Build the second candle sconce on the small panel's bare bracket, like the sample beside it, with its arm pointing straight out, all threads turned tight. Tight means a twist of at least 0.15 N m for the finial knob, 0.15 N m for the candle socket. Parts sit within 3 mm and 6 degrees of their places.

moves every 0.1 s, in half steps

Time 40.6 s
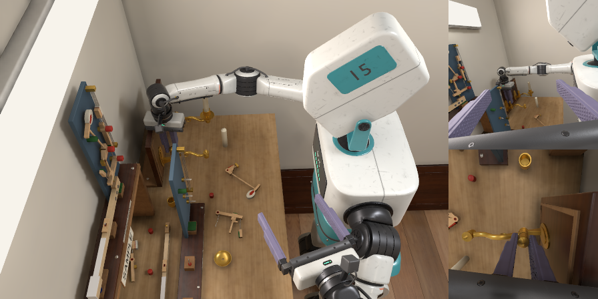C550 R435791491501600500403501525021e504735516 L524702374465507593594505535128e553772303

R501498502504610501500
R501498502504610501500
R501498502502610501500
R501498502502610501500
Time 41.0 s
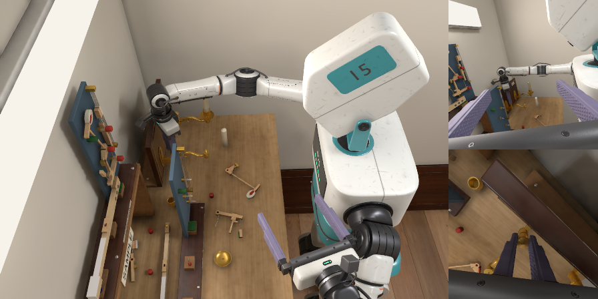C550 R435791491502600500452501588021e504736516 L524702374465507593594505535128e553772303

R501498502504610501500e498512492
R501498502504610499500
R501498502502610499500
R501498502504610501500
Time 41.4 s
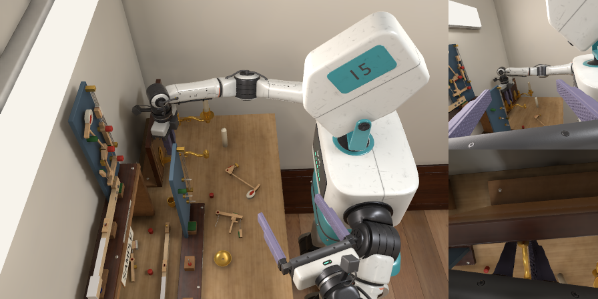C550 R435791491502600499533500595021e504738515 L524702374465507593594505535128e553772304

R501498502504610501500
R501498502504610501500
R501498502502610499500
R501498502502610499500
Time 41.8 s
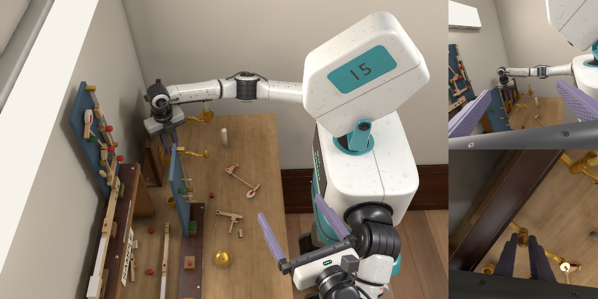C550 R435791491501600500592499540021e504740514 L524702374465507593594505535128e553772304

R501498502502610499500
R501498502504610499500
R501498502504610499500
R501498502502610501500
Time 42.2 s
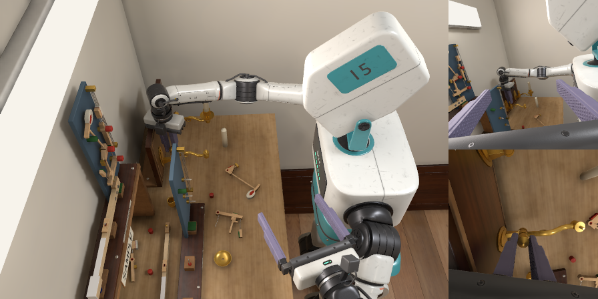C550 R435791491502600500591499460021e504741513 L524702374465507593594505535128e553772304

R501498502502602501510
R501498502502566499500
R501498502502526499500
hold
